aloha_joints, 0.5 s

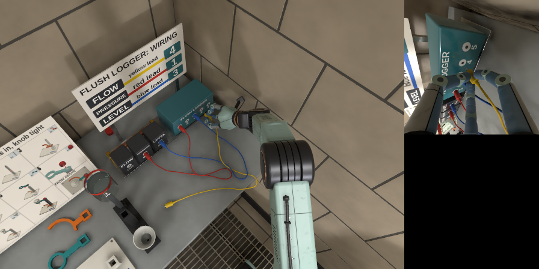R joints 44 51 83 90 44 76, 594 -376 64, 79 13 -60, -62 26 -74, 10, tips 0 -10 144, 13 5 146, -13 5 146. Torso joints 280. Base. Camera 200 61 995, 34 -33 -88, -72 -70 -1
[0.767, 0.887, 1.443, 1.574, 0.765, 1.331, 0.07, 0.000, -0.010, 0.144, 0.013, 0.005, 0.146, -0.013, 0.005, 0.146, 0.280, 0.000, 0.000, 0.000]

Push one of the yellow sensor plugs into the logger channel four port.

[0.762, 0.896, 1.434, 1.591, 0.761, 1.314, 0.00, 0.000, -0.010, 0.144, 0.006, 0.003, 0.143, -0.006, 0.004, 0.142, 0.280, 0.000, 0.000, 0.000]
